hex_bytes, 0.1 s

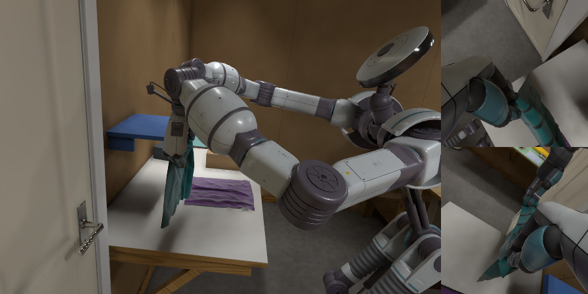R -89 336 1122, 1 100 5, -8 5 -100, 0, tips 20 50 153, 30 60 154, 5 61 154. L -108 350 914, 5 75 66, 5 -66 75, 0, tips 20 -50 153, 31 -62 155, 5 -62 155. Base. Camera 1509, 2 32 95, 100 -7 0

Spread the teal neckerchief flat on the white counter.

7E37E481083D7F3801FEC80080080080080080080080080081F802837800800800FFF800800800800800800800800800800800800
